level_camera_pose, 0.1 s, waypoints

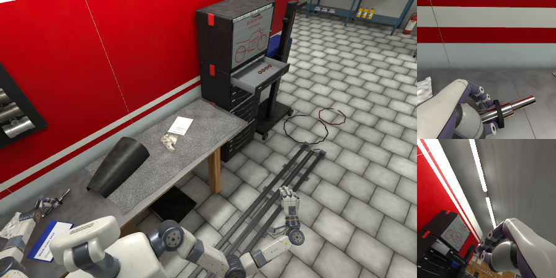R 339 978 583, -3 21 98, -1 -98 21, 0, tips 15 41 124, 23 50 125, 6 50 125, -10 41 60, -21 41 54. L -1017 1218 659, 28 81 52, 88 0 -47, 27, tips 15 -23 124, 24 -65 126, 6 -65 125, -10 -43 56, -22 -42 51. Base. Camera 1250, -3 71 70, 100 4 0
R585745396497521598499402521000t500500500i500500500m500500500r500500500l500500500 L246805415528581552588500453027t500500500i500500500m500500500r500500500l500500500 B500500500

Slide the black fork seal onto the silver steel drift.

R585745396496521598499402521000t500503499i499498499m500498499r501499500l501500500 L246805415528581552588500453013t504478494i498514495m500509496l501501501
